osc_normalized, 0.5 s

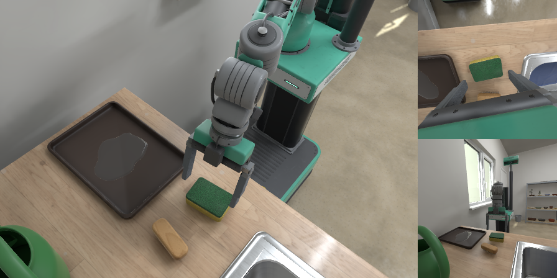R 650 179 76, 26 4 -97, -14 99 0, 110. Camera 971 395 748, -49 -36 -79, -64 76 6

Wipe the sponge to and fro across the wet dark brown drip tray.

[-0.028, 0.002, -0.160, 0.000, 0.000, 0.000, -1.00]
